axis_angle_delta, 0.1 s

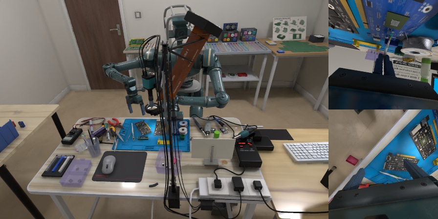R 418 -226 70, 15 15 -98, 36 91 20, 110. L 548 57 48, 82 17 -54, -20 98 1, 5. Base. Camera 1395 255 771, -81 -24 -54, -25 97 -6

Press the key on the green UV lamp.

left position: 0.1 0.0 -0.1; rotation: 0.38 -0.84 0.39 0.1; gripper: 0.0
base: 0.0 0.0 0.0
